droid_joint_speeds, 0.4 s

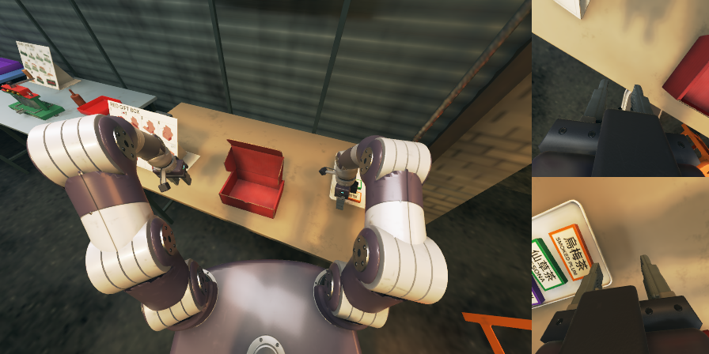R joints 13 9 51 81 -19 45 120, 402 -323 64, -12 -21 -97, -87 49 1, 62. L joints 23 16 15 105 8 34 -29, 445 329 145, 20 0 -98, 0 -100 0, 38. Torso joints 638. Base. Head 0 51. Camera 18 -3 708, 62 0 -78, 0 -100 0

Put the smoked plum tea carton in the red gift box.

[-0.01, -0.02, 0.01, 0.02, 0.00, 0.00, 0.01, 0.34, 0.01, -0.01, 0.00, 0.01, 0.01, 0.00, -0.02, 0.59, 0.000, 0.089, -0.163, 0.258, 0.00, 0.00]
